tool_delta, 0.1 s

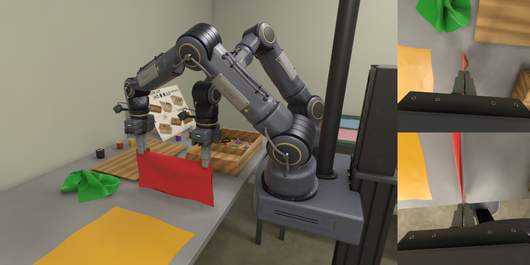R 25 349 791, 0 100 0, 44 0 90, 2. L -201 349 902, 1 100 0, 44 -1 90, 2. Base. Camera 510, 0 30 95, 100 -1 0

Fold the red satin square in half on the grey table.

R500495497500500500501 L500495497500500500501 B500500500
